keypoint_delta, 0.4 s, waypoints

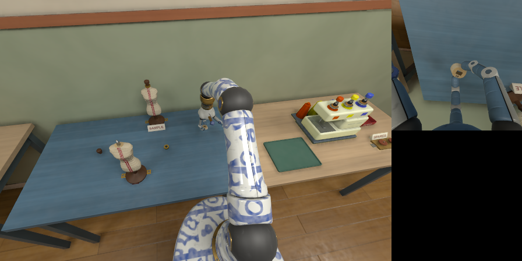R 58 706 647, 0 100 0, -97 0 25, 85, tips 0 -111 127, 19 8 148, -19 7 147. Base. Camera 803, 0 76 66, 100 0 0

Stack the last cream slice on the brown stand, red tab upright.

R445456460468499465533500530t500500500i488498496m513498495 B500500500
